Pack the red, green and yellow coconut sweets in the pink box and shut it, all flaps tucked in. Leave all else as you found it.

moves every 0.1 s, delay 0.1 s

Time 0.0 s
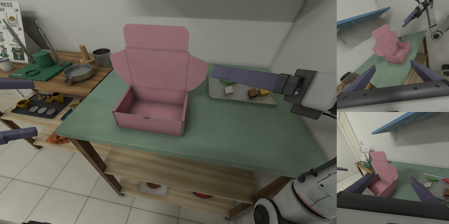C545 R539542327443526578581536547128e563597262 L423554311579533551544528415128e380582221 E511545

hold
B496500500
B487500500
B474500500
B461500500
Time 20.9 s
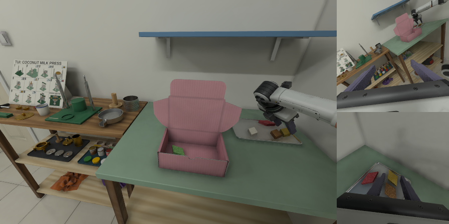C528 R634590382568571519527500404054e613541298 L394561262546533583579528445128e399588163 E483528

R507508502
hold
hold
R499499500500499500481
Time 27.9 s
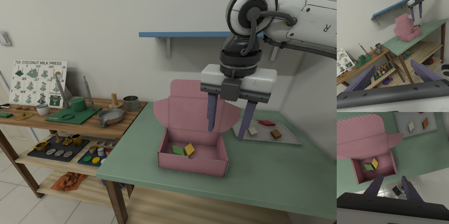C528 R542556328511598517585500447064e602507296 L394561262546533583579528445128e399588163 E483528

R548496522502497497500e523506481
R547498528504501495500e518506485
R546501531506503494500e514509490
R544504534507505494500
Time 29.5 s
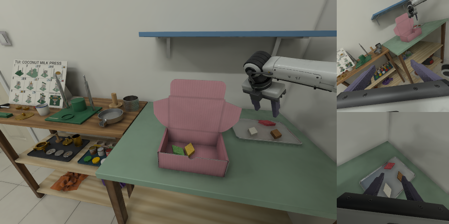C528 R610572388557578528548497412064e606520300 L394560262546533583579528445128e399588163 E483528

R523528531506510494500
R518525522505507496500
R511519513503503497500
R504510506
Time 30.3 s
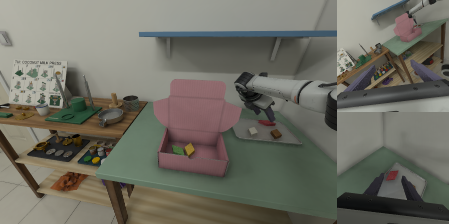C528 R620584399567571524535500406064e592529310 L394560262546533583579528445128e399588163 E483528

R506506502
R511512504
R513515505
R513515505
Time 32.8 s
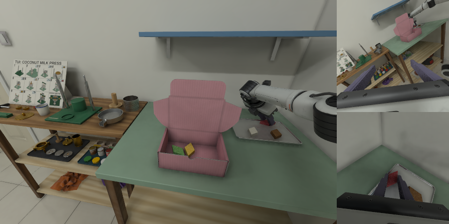C528 R628593403566571524535500406033e590536312 L394560262546533583579528445128e399588163 E483528

R499478499
R497469499500501503500
R494467497499501507500
R489480495498501511500
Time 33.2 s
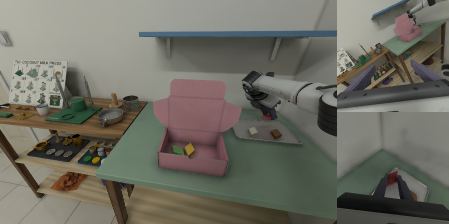C528 R627583402564573524534501406033e590532311 L394560262546533583579528445128e399588163 E483528

R485496493496501515500
R482505491495501517500
R480506488495501517500
R477504483495499516500
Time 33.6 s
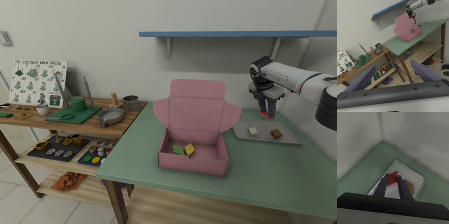C528 R620581399546587518532502405033e589529311 L394560262546533583579528445128e399588163 E483528

R473500478495496516500
R469494470494493515500
R466490464494491513500
R466487461494489510500
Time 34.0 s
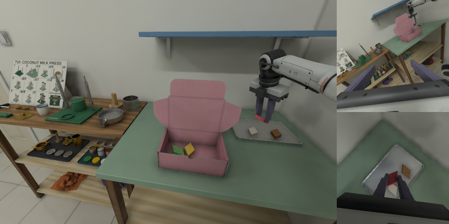C528 R608580388524596513539503408033e598526306 L394560262546533583579528445128e399588163 E483528

R467485460495488507500e526494479
R466485461496487505500e522495480
R466485461497487502500e518497482
R467486462499487500500
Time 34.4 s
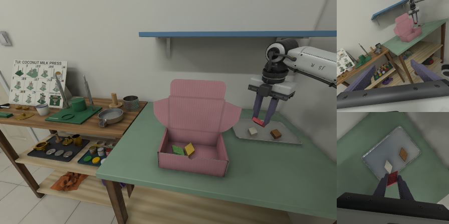C528 R593574371513599511555502417033e611524297 L394561262546533583579528445128e399588163 E483528

R466486463502487498500
R466486465504487495500
R465487467505487493500
R462488471507488493500
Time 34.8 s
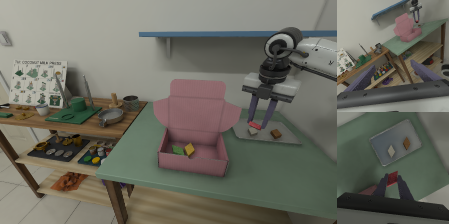C528 R578567355516597518571502430033e617524291 L394560262546533583579528445128e399588163 E483528

R459489476509488493500
R456492484510488492500e485483509
R453495491511489491500
R451498499511491491500
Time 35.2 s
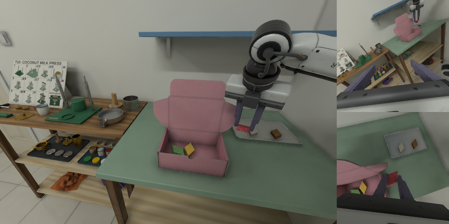C528 R560563346522591536583502444033e614519292 L394560262546533583579528445128e399588163 E483528

R451503505512492492500
R456513508511493493500
R463522507509495495500
R477525504506497497500
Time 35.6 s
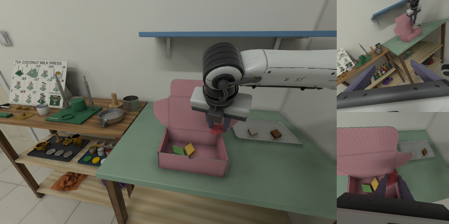C528 R540566348528580553588500453033e598513302 L394561262546533583579528445128e399588163 E483528

R490522501503498499500
R498513500
hold
hold
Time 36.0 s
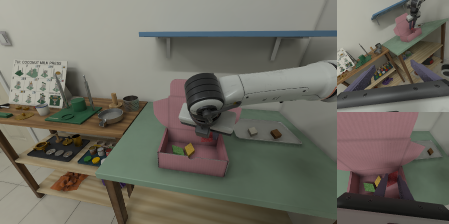C528 R536574349529577557589500455033e591515306 L394560262546533583579528445128e399588163 E483528

R500500500
R500502500
R500513500e499502501
R500525500e498507504
R500534500e497511506
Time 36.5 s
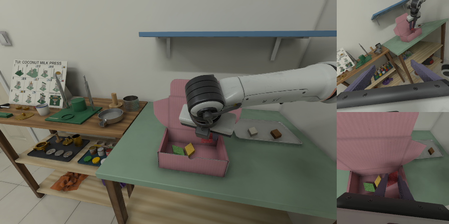C528 R536576349528577557590500455033e591515306 L394560262546533583579528445128e399588163 E483528

R500537500e496515507
R500530500
R500521499500500500510
R500510499
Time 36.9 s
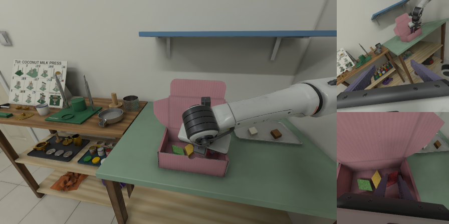C528 R536591349529577557589500455033e590521309 L394560262546533583579528445128e399588163 E483528

R499503500
hold
R500500500
hold
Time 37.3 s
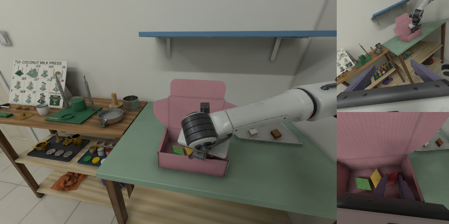C528 R536593349529577557589500455044e589522310 L394560262546533583579528445128e399588163 E483528

hold
hold
R500488500
R499474500
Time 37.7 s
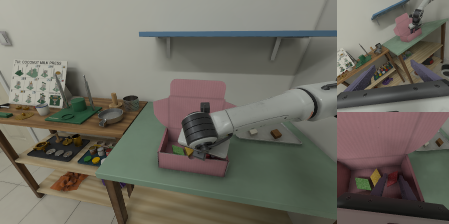C528 R536593349529577557589500455043e589522310 L394560262546533583579528445128e399588163 E483528

R495463497499500500500
R489459494498500501500e494479495
R478463487497500501500e483477498
R468470481496500502500e472473498
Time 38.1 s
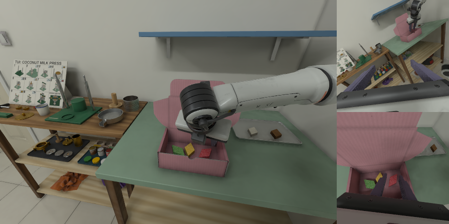C528 R532577347527578556590500455043e589516308 L394561262546533583579528445128e399588163 E483528

R464475478496501502500e467471497
R464478477496501502500e466471494
R469483481496500502500e472476492
R477488486497500502500e480484494
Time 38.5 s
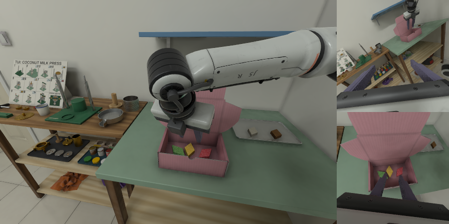C528 R517566337526582550589500455043e576503306 L394561262546533583579528445128e399588163 E483528

R488494493
hold
hold
R500500500
B500500499
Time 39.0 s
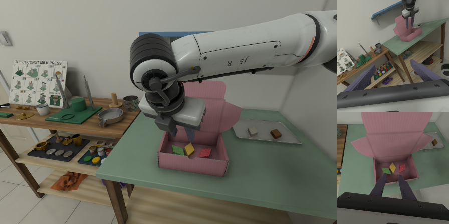C528 R512564334525584549589500455043e570499305 L394561262546533583579528445128e399588163 E483528

B498500492
B495500479
R501500500 B492500464
L501500501 B490501451
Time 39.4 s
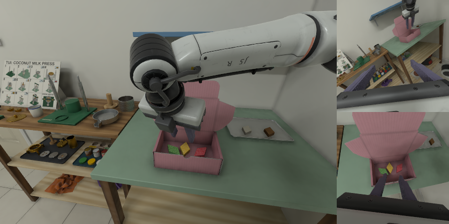C528 R512564334525584549589500455043e569499306 L394561262546533583579528445128e400588161 E483528

R501500500 B488501440
R501500500 B486501433
B485501429
B485501429
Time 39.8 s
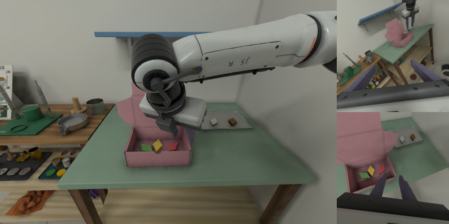C528 R512564334524584549589500455043e568500307 L395561262546533583579528445128e400588160 E483528

L500500500 B486501433
B487500440
B489500449
B492500461
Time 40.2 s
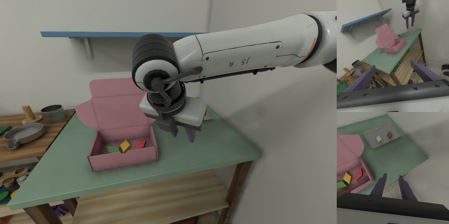C528 R512564334524584549589500455043e569500306 L395561262546533583579528445128e400588161 E483528

R499500500 L499500499 B495501475
hold
R498500500 L499500499
hold
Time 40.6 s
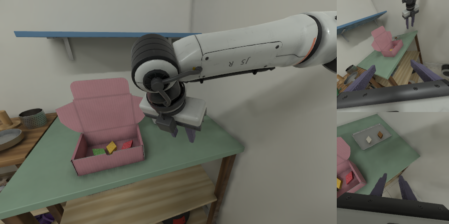C528 R512564334524584549589500455043e571500305 L395561262546533583579528445128e399588163 E483528

R500500500
hold
hold
R497498499495499499500 L499501515501498511500
R493496499491498499500 L497502531504497523500
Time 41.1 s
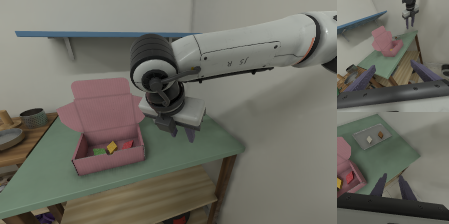C528 R512564334525584548589500455043e570499305 L394561263545534583579530446128e399588163 E483528

R492496499489497498500 L494500544507496532500
R493496498489496498500e492497499 L490495552510495539500
R492496498487494499500e494494496 L488488554514495542500
R491495498486491500500e495498499 L487481553518495542500
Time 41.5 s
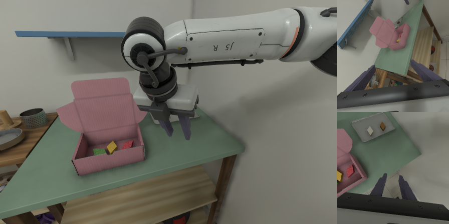C528 R509562333525590535591490461043e567499305 L391560283520540589555571456128e391584167 E483528

R490494498485489501500 L487476552520496541500
R490494498484489501500 L489473550521497541489
R491495499486487501500 L493478547521499541500
R492495500488485503500e497504503 L497483543521501541472
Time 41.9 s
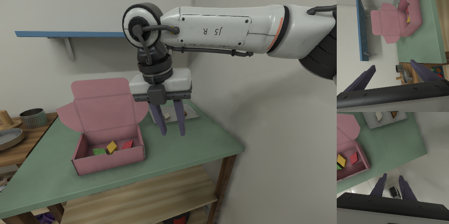C528 R504559333520597516596483479043e564500306 L386550305496516599502599484128e383577173 E483528

R492495501489485504500e498503502 L501487537520502541500
R492495502490485504494 L505490530518503542460
R492495503492483505500 L508491524516504542474
R492494505493483506500 L510490520516504543485
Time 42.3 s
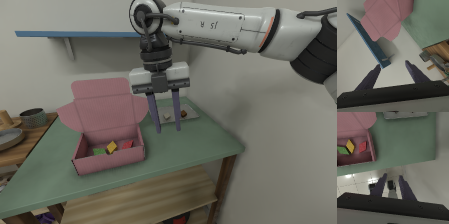C528 R501557333512599504599488505043e563503307 L387544321500486599443581512086e380578182 E483528

R493494506494483506500 L511490517516503543500
R492495507496482507493 L512493515515503542489
R492495509497482507500 L512495513515502542500
R492494511499483508500 L512496512515501542491
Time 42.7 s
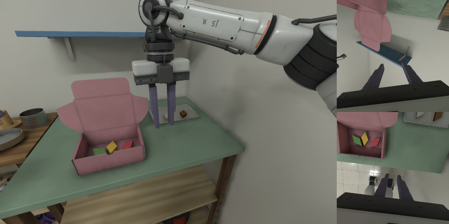C528 R497554336502600497595499532030e563506309 L392540328520469593407525529065e377577191 E483528

R491494512500483508500 L511497512516501541500
R492494513501483509500 L511498511517501541490
R491494515503483509500 L510500512517501541500e500502529
R492494517504483509500 L509500511518501541493
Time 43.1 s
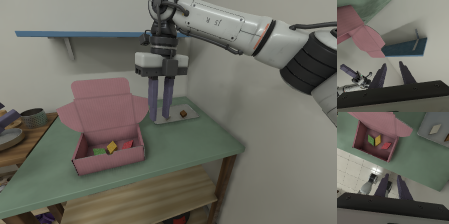C528 R494552341490599497582510556030e563508310 L397539333543467584414458527046e375576201 E483528

R492494519505484509500 L508500511519501540500
R492494521507484510500 L507500511519501539491
R493493522508485510500 L506499510520502539500
R493494523508486510500 L505498509521504540500
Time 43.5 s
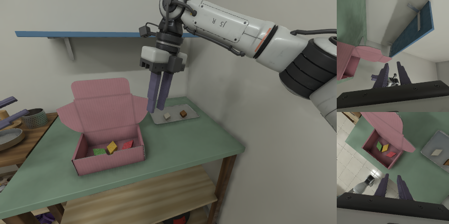C528 R490549350476597501564515576030e565511312 L400539338562476574456411508030e376576216 E483528

R492495523508486510500 L505501509521505540500
R492496524508486510500 L506503509521506539500
R492496524508487510500 L506504509520507539500
R493497524507488510500 L505506509519508539500
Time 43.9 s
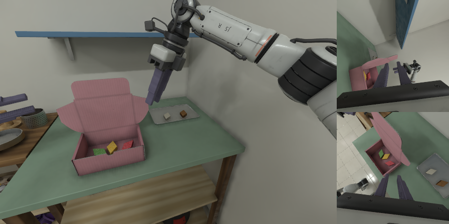C528 R487547360461592505544513589030e566514313 L403540342577497563514403478030e377569232 E483528

R493498523507489510500 L504507508517510540500
R493499522508490509500 L503508508516512541500
R493500521508491509500 L502508508514513541500
R494500520507491508500 L502508510512514541500
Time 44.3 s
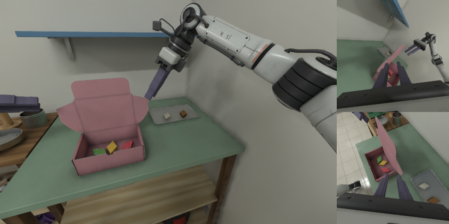C528 R484546370447585508527508596030e566519314 L404544346579530553558436450030e380555246 E483528

R495501516506493506500 L502507513509514542500
R496501512505495505500 L502506515507513541500
R497501510504496505500 L502504516505509535500
R497501509504497504500 L502502515503505527500
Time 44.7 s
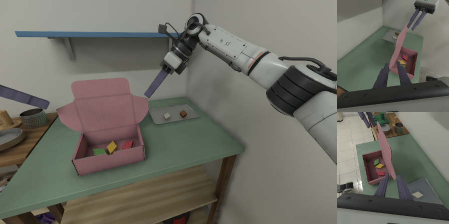C528 R482547377439579509517502599030e564522316 L405546352559567545570485430030e387537257 E483528

R498501506 L500501510501503515500
R499500502
L500500500
hold
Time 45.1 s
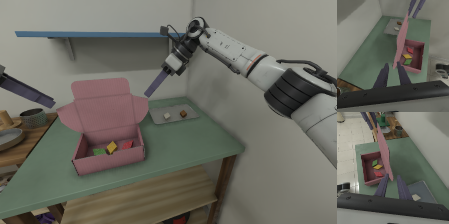C528 R481547379437577509515500599030e564523316 L405547355546577544569500428030e393530262 E483528

R500501500 L501501501
R495506501 L504507504
R489512501500499500496 L508513507500500500496
R486516501 L510516508
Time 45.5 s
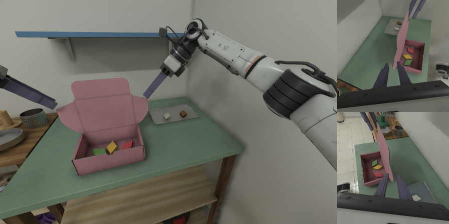C528 R479549379437577510515500599030e564524316 L407549356547577544569500428030e393531262 E483528

R487517500 L511516508
R487516499500501500496 L511515507
R489513499 L510513506501499500496
R494508498500506500496 L507508502501494500500
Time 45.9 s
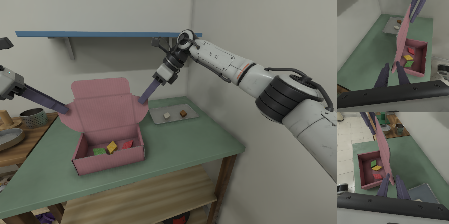C528 R473556379437577509515500599022e561527317 L412556359546577544569500428021e393535263 E483528

R498503496500512500500 L503502497500488500496
R500501494500515500496 L504500495500485500500
R499500493500516500500e520492496 L504500495500484500496
R499500493500517501496 L505500495500483499500
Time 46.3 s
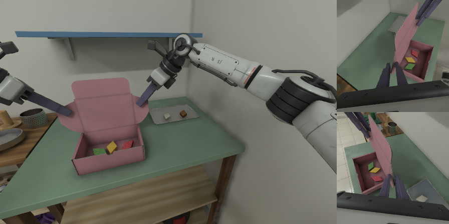C528 R473557377440577521532500595016e567528317 L413557358537577552581501442015e388541258 E483528

R498500493500517501500 L506500496500483499496
R498500494499517501497 L507499497500483499500
R497500494499517500500 L506499497500483499497
R496500494500517500497 L506500497500483500500
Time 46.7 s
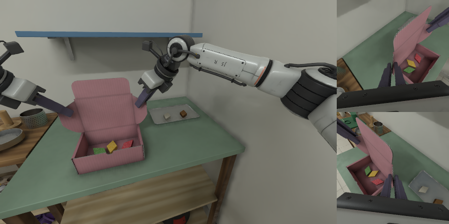C528 R472557374446576536555500583011e572523315 L416557356523576560594500465009e383543253 E483528

R496500494500518500500 L505500498500483500497
R496500495500518501497 L506500498500483499500
R497500496500517501500 L505500498501482499500
R498500496501517501500 L505500498501482500500
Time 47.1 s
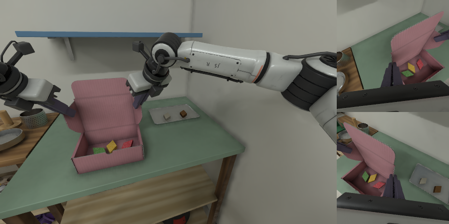C528 R470557372457576549575500566002e569518314 L418557355507576565599500490003e384542253 E483528

R498500495502518501500 L506500498502483500497
R497501495503517502500 L505501497503483500500
R497501495503516502500 L504501497504484500500
R498501495503513502500e486491496 L504501497504487500506
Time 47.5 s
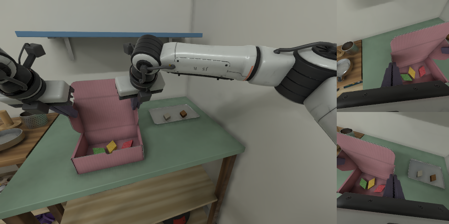C528 R469557370470573561589499545002e563514313 L421557354488573567599501516002e386541256 E483528

R499502496503509502500 L503501498503491500500
R500501498501505501500 L502501499502496500500
L501500499500499500500
hold
